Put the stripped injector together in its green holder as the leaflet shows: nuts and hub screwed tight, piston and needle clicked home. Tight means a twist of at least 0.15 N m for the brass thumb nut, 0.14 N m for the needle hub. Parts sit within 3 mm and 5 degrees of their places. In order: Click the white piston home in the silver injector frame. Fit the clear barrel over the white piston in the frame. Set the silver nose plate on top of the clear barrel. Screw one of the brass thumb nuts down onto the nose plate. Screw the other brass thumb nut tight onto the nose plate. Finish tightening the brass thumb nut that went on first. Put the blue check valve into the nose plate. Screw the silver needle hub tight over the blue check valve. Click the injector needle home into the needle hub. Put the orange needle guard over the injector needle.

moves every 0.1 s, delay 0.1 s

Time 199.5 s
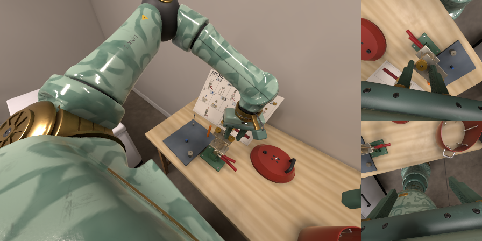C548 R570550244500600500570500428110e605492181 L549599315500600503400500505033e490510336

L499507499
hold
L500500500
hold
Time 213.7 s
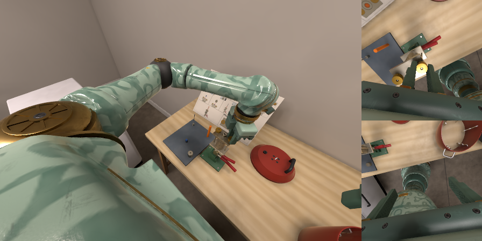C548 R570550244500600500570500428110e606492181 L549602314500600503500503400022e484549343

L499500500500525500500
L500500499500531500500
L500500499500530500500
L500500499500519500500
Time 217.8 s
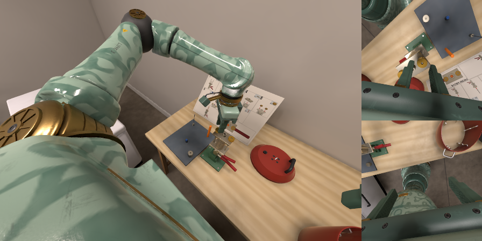C548 R570550244500600500570500428110e606492181 L539598325501600497501503600033e473522346

L499511500
hold
hold
hold
L499500498
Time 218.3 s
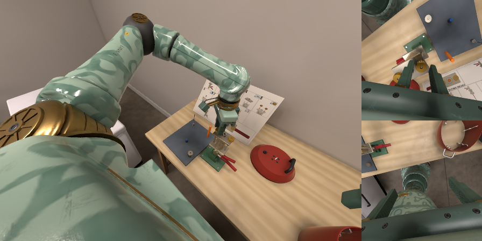C548 R570550244500600500570500428110e606492181 L538601325501600497499503600033e473523346

L498500498500500500481
hold
L499499499
hold
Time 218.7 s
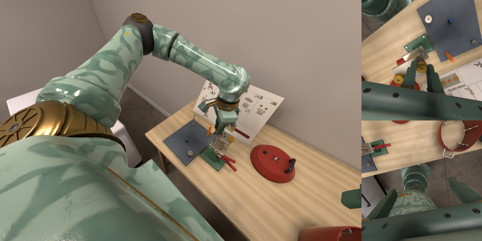C548 R570550244500600500570500428110e606492181 L538601324501600497499503600022e473523346

L500499499500503500500
L500499499500516499500
L500499499500529499500
L499499499500536498500
L499499499500537498500
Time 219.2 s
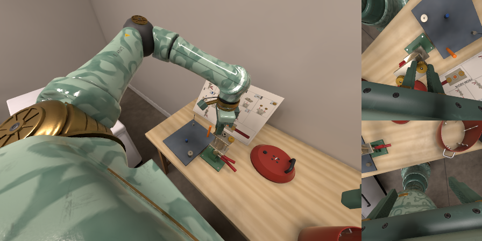C548 R570550244500600500570500428110e605492181 L538601324500600497526503596022e472526346

L499499499500538498500
L499499499500537498500
L499499499500529498500
L499499499500519499500
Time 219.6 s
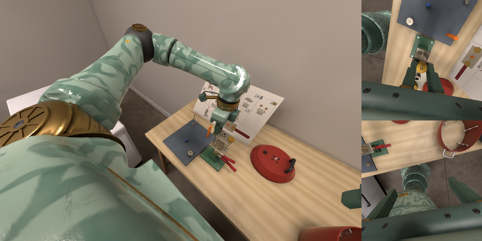C548 R570550244500600500570500428110e605492181 L538601324501600497571501570022e471530347

L499499499500514500500
L499499499500513500500
L499499499500512499500
L499499499500511499500
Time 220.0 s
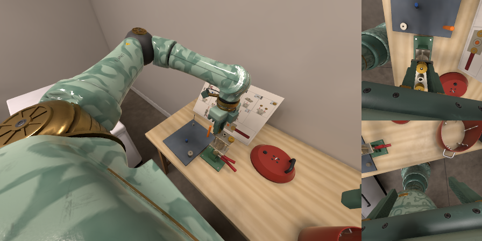C548 R570550244500600500570500428110e605492181 L538601324501600497584501554022e471531347

L499499499500507500500
hold
L500500499500501500490
hold
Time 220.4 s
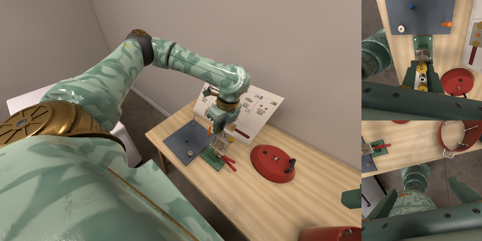C548 R570550244500600500570500428110e606492181 L538601324501600497589500546021e471532348

hold
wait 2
L499500499500507500500
L499500499500515500500
L499500499500518499500
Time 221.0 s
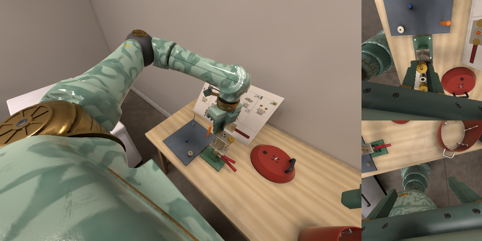C548 R570550244500600500570500428110e605492181 L538601324501600497593500538021e471532348

L499500499500517499500
L499500499500512500500
hold
hold
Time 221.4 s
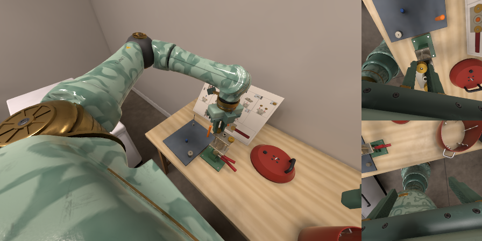C548 R570550244500600500570500428110e605492181 L538601324501600497597500523021e471534348

L499500499500501500512
hold
hold
L500499500
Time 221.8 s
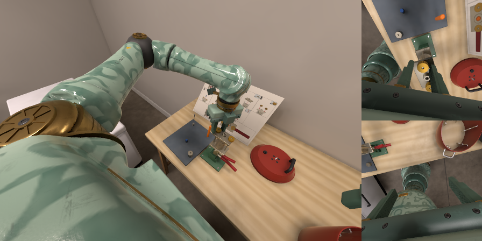C548 R570550244500600500570500428110e606492181 L538601324501600497598500522033e471534348

hold
hold
L499487500
L498476501
L490480506500499500500
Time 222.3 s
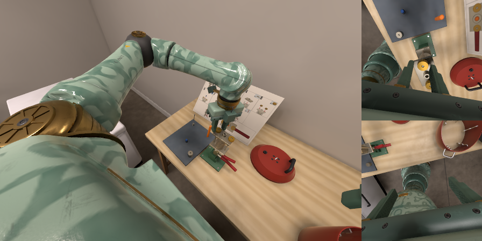C548 R570550244500600500570500428110e605492181 L538596324501600497598500522033e470531348

L481494512500498500497e478494502
L469511520501497500500
L461524525501496500500
L456534528501496501500
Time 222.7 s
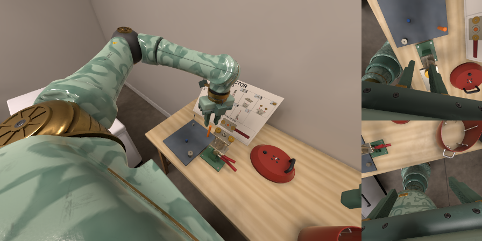C548 R570550244500600500570500428110e606493181 L526599332501600498597499526030e457533349

L456538528502496501500
L462545524502496501500
L471551518501497500500
L483556511501498500500
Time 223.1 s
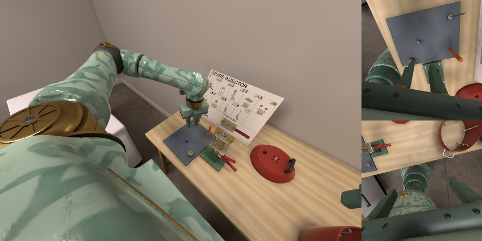C548 R570550244500600500570500428110e606493181 L510618342500600499595500531030e442542347

L493555504
L499544501
L500529499e508511500
L500515499e507503501
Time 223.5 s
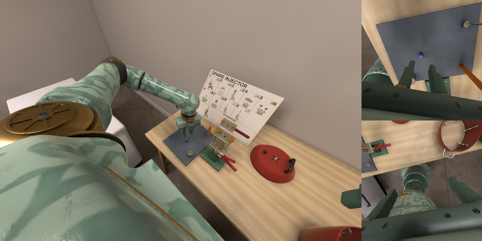C548 R570550244500600500570500428110e606493181 L508637343500600500595500531030e444550347

Le503502500
hold
hold
L499513499
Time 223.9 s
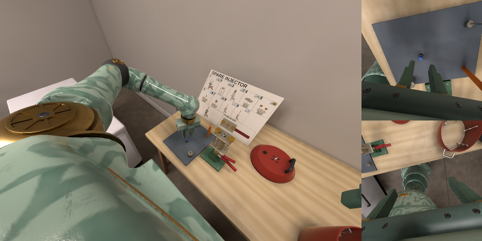C548 R570550244500600500570500428110e606493181 L508638343500600500595500531030e444551347

L498525498
L498527498
L499522499
L500513499500499500500
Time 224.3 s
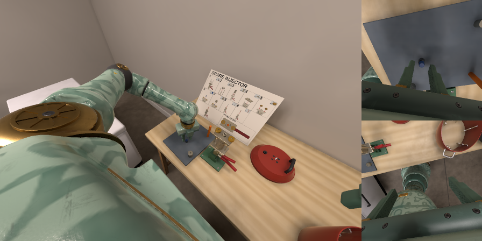C548 R570550244500600500570500428110e606493181 L508648342500600500595500531030e447556346

hold
L500499500500500500500
L500499500500500500478
hold
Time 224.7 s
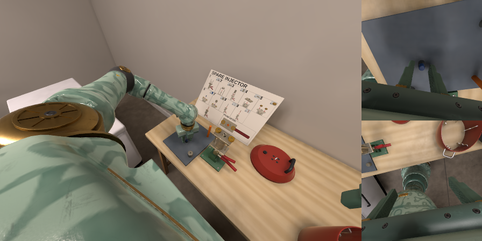C548 R570550244500600500570500428110e606493181 L508650342500600500595500531019e447556346

hold
hold
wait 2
L500492500
L500484500
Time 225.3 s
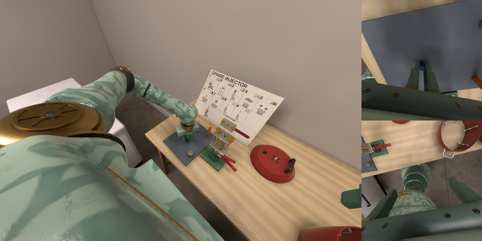C548 R570550244500600500570500428110e606493181 L508648342500600500595500531011e447556346

L499479500
L499475500
L500465500500501500500
L500453500
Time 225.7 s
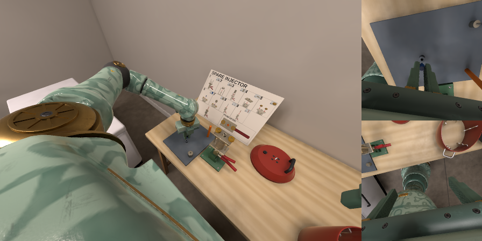C548 R570550244500600500570500428110e606493181 L508637342500600500595500531011e443551347

L501443499e490473501
L503438497e493471501
L513439491
L524443483
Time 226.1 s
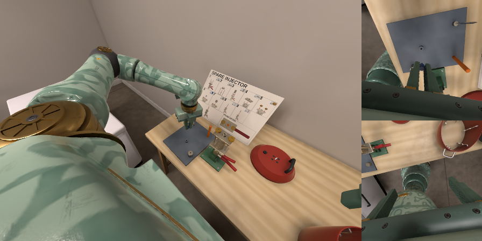C548 R570550244500600500570500428110e606492181 L510613341501600500595499532011e441540347

L536453476500501501500
L544462471
L548467468
L547469467501500500500
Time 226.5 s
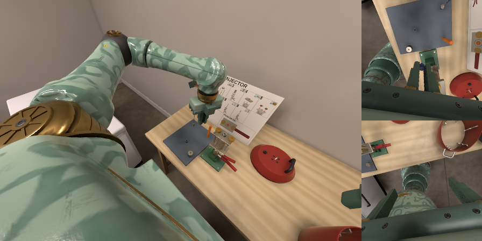C548 R570550244500600500570500428110e605492181 L527596330500600501595500531011e459530349

L543475470
L536482475
L524495484
L512506492
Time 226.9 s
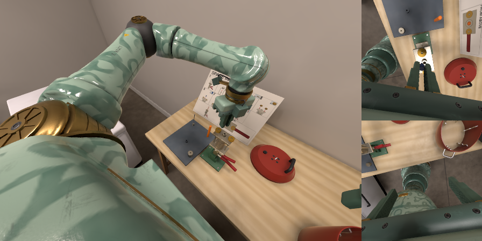C548 R570550244500600500570500428110e605492181 L543588320500600502595499531011e477524345

L503508497
hold
hold
L500500500
L500502500
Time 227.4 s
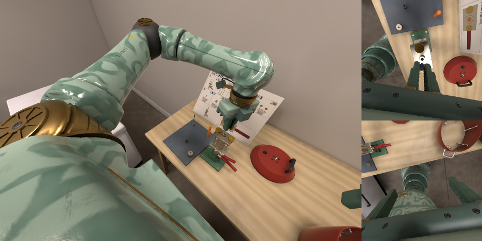C548 R570550244500600500570500428110e606492181 L544590319500600502595499531011e478525345

L500510501
L500517501
L500513500499500500500
hold
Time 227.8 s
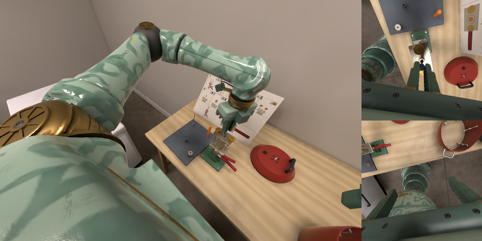C548 R570550244500600500570500428110e606492181 L544595320500600502595499531011e478529346

hold
L499499500
hold
L499501500
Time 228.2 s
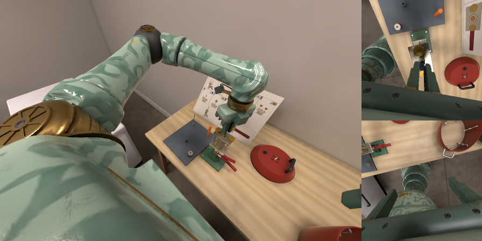C548 R570550244500600500570500428110e606492181 L544595320500600501595499531011e478529346

L500502500501500500500
L500503500
L500504500
L499504500
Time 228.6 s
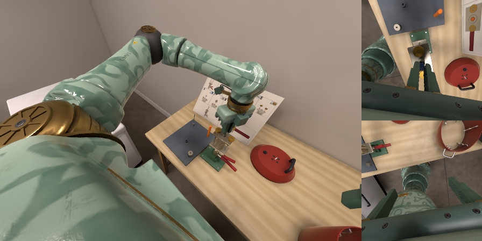C548 R570550244500600500570500428110e606492181 L544597320500600502595499531011e478530346

L499504500
L500505500
L500505500
L500505500
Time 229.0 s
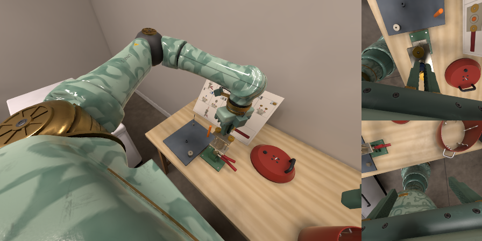C548 R570550244500600500570500428110e606492181 L544599320500600502595499531011e479531346

L499504500
hold
L500500500
hold
